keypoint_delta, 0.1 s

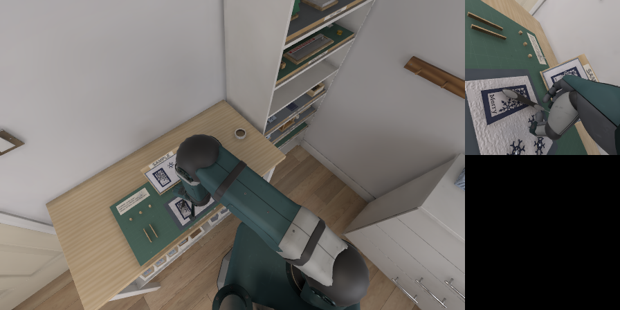R -216 919 313, 5 98 19, -92 -3 39, 14, tips 17 26 106, 17 68 108, 6 43 74. Base. Camera 971, 0 86 50, 100 0 0

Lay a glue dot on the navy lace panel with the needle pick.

R495506493500494526506495516t500501500i500500500m500500500 B500500500
